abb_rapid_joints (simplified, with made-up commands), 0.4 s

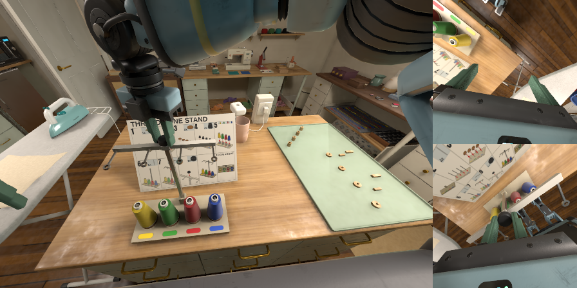R joints 150 -9 -117 73 -38 79 90, 425 92 341, -1 -1 -100, -42 -91 1, 29. L joints 133 89 -86 132 -68 111 -107, 280 396 311, 0 0 -100, -43 90 0, 110. Torso joints 478. Base. Camera 147 -8 565, 74 -7 -67, -10 -100 0
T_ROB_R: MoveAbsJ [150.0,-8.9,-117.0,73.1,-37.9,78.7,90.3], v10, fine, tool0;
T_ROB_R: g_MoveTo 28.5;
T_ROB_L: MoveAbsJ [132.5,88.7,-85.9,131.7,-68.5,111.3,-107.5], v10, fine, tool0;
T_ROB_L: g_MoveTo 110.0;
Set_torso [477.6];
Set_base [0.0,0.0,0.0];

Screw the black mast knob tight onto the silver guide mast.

T_ROB_R: MoveAbsJ [149.9,-9.2,-117.1,73.1,-38.0,78.9,89.9], v10, fine, tool0;
T_ROB_R: g_MoveTo 43.5;
T_ROB_L: MoveAbsJ [132.6,88.7,-85.9,131.7,-68.4,111.3,-107.4], v10, fine, tool0;
Set_base [-0.1,-0.2,0.0];
